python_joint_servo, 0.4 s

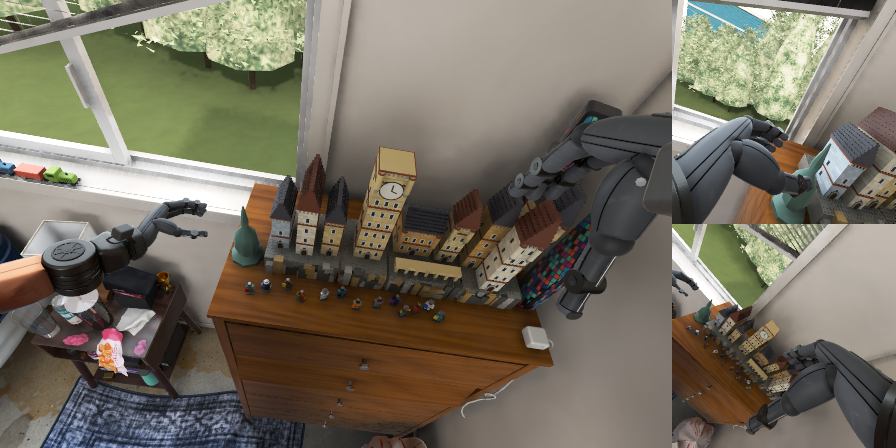R joints 12 -22 12 96 -13 68 -5, 328 -278 542, 0 0 -100, 100 0 0, 81, tips 13 -10 103, 18 89 104, 3 90 105, -11 90 102. L joints 63 81 67 108 -6 -15 -15, 590 114 159, 33 -90 -28, -94 -34 -2, 56, tips 13 -5 105, 17 -74 105, 4 -73 105, -10 -74 102. Torso joints 539. Camera 173 -123 701, 65 -5 -76, 9 -99 14
right.servo_j([0.206, -0.386, 0.208, 1.676, -0.225, 1.185, -0.091])
right.gripper.move(0.081)
right.move_thumb(0.013, -0.010, 0.103)
right.move_index(0.018, 0.089, 0.104)
right.move_middle(0.003, 0.090, 0.105)
right.move_ring(-0.011, 0.090, 0.102)
left.servo_j([1.102, 1.415, 1.163, 1.886, -0.107, -0.268, -0.254])
left.gripper.move(0.056)
left.move_thumb(0.013, -0.005, 0.105)
left.move_index(0.017, -0.074, 0.105)
left.move_middle(0.004, -0.073, 0.105)
left.move_ring(-0.010, -0.074, 0.102)
torso.move(0.539)

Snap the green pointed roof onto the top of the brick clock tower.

right.servo_j([0.206, -0.386, 0.209, 1.677, -0.226, 1.185, -0.089])
left.servo_j([1.139, 1.634, 1.221, 1.786, -0.218, -0.198, -0.270])
left.move_middle(0.003, -0.073, 0.105)
